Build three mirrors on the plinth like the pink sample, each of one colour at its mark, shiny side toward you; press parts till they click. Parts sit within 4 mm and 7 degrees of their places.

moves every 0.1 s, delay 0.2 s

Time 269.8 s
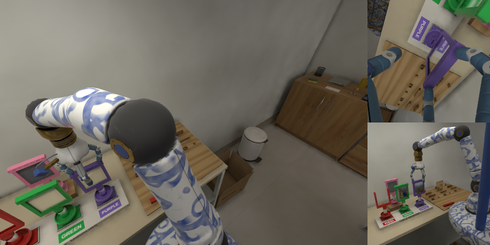C540 R413625327500600500443500582092t500446647i546527646m453527646e485543291

R500513501i500500501
R500515500
R500517500
Ri500501502
hold
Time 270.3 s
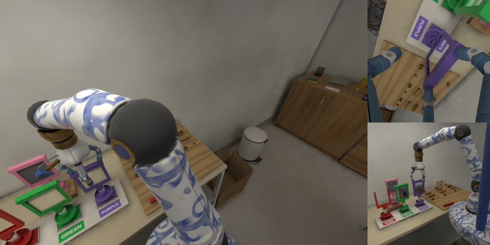C540 R413626327498600502443497582092t500446647i547527645m453527645e484543291

Rm500500503
Ri500501503
R500515500
R500508500m501500503
R500499500t500502500i497498502m504498502
R500492501t500508500i492495500m508495500
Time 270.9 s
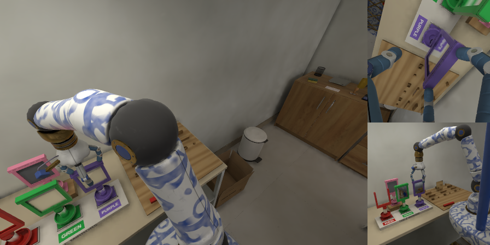C540 R413626327497600503443496582092t500446647i547527646m453527646e485542291

R501486503t500512500i491495499m509495499
R506483510t500512500i491495499m509494499
R510486519t500512500i490494500m510494500
R516492531t500512500i490494500m510494500
R521498540t500512500i490494500m511494500
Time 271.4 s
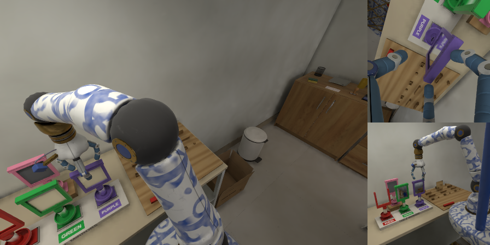C540 R415620329500600500443500582071t500457647i538522647m462522647e486542291

R523504545t500513500i489494500m511494500
R523509546t500513500i489494500m511494500
R523512547t500506500i489494500m510494500
R524513546t500505500i495497500m505497500
R524514546t500502499i499499499m501499499
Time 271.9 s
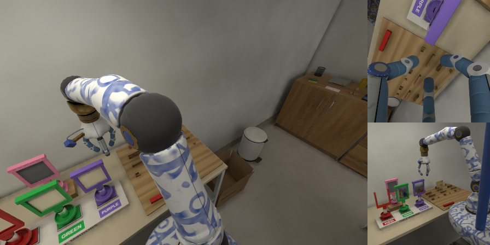C540 R425620349500600499443500582035t500476647i523514647m477513647e487544298

R524515545t500508497i493496496m507496496
R523516545t500501500i498499500m502499500
R523517545t500506498i491495497m509495497
R523519545t500511495i485491492m515491492
R523519544t500498501i502501501m498501501
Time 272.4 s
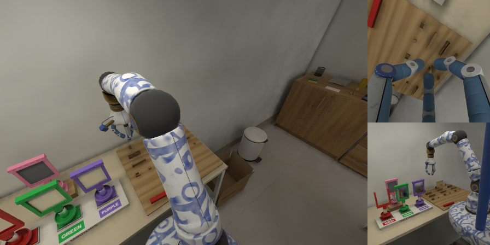C540 R438628375500600499443501582017t500484645i515509645m486508645e486550311

R522520544
R522521543
R522523542
R520524540
R517524534
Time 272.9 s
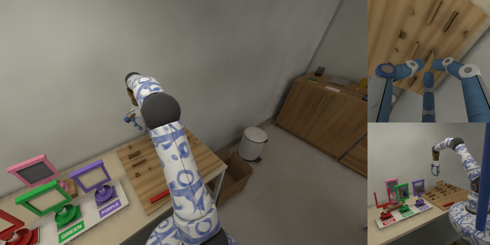C540 R450639399500600499443501582018t500483646i515508646m486508646e486562327

R513523527
R508520517
R504515508
R501508502
hold
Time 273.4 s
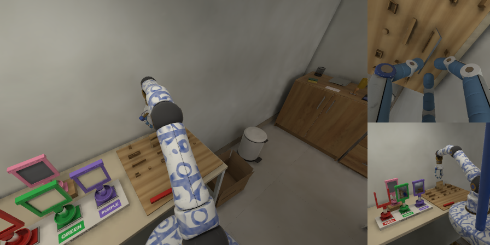C540 R458651415500600499443501582020t500482647i516509646m484509646e487576340

hold
hold
R498506500500499500500
R497513500
R498517500
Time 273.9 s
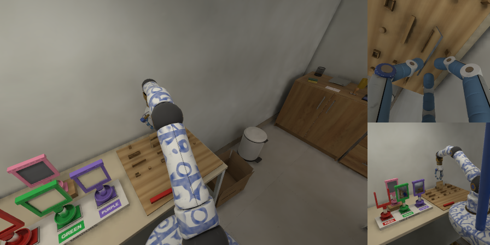C540 R459654416500600500443500582020t500482647i516509646m484509646e487577341

R500518500
R500515500
R500511500
R500507500
R500504500
